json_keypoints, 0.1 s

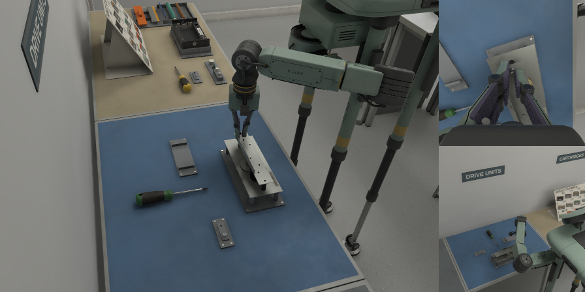R 502 165 103, 0 0 -100, -95 30 0, 8. Base. Camera 831 999 814, -23 -72 -66, -96 28 2
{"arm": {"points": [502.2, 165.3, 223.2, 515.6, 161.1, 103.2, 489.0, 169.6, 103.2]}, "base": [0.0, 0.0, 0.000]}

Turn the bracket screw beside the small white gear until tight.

{"arm": {"points": [504.8, 163.1, 222.2, 511.9, 155.8, 102.2, 497.9, 170.6, 102.2]}, "base": [-0.1, 0.1, 0.000]}
